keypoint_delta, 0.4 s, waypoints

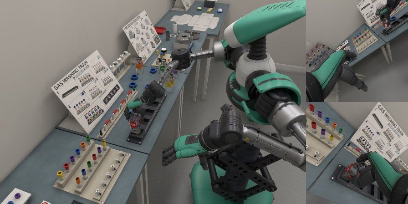R -98 795 881, 0 100 0, -94 0 35, 44, tips 15 18 124, 24 77 125, 6 78 125, -10 42 56, -22 42 51. L 92 610 478, 1 100 0, 94 -1 -34, 96, tips 15 12 123, 21 -106 124, 4 -106 125, -13 -107 122, -28 -104 102. Base. Camera 908, -1 62 79, 100 2 0

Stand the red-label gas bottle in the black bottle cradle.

R506523501481500507509498496t502528492i499484497m500485496r500500500l500500500 L500500500 B500500500
